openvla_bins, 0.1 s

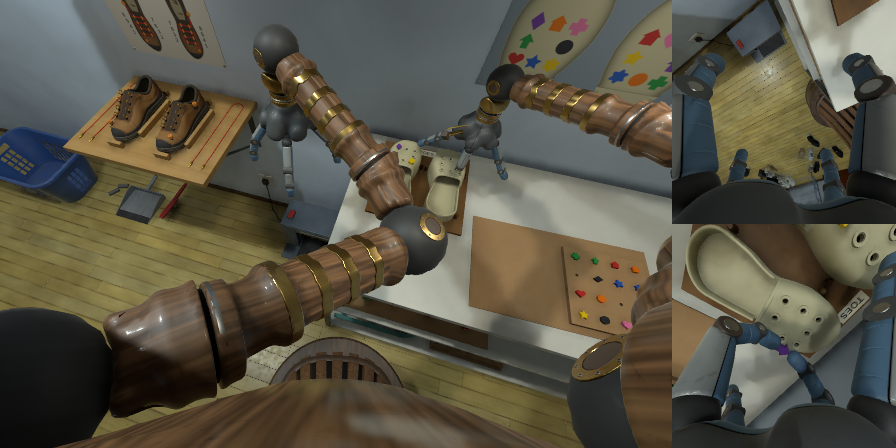R 405 -202 955, 0 48 87, 48 -77 43, 20, tips 0 -20 163, 141 0 162, 0 20 163, -135 0 167. L -107 -178 782, 0 48 87, 100 3 -2, 195, tips 0 110 179, 110 0 179, 0 -110 179, -110 0 179. Base. Camera 856, 0 -48 -88

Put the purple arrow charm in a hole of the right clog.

128 130 131 128 128 128 23 128 128 128 128 128 128 128 128 128 128 128 128 128 128 128 128 128 128 255 128 128 128 128 128 128 128 128 128 128 128 128 128 128 128
